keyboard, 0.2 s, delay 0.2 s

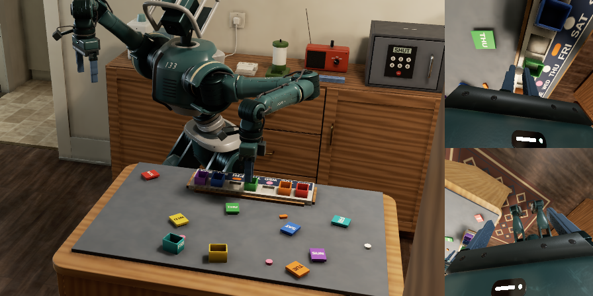R -425 609 1842, 0 100 0, -54 0 84, 110. L 101 820 1549, 1 100 -1, 21 1 98, 17. Base. Camera 905, 1 43 90, 100 -3 0

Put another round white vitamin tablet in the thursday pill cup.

L> d2 f2 w5 x2
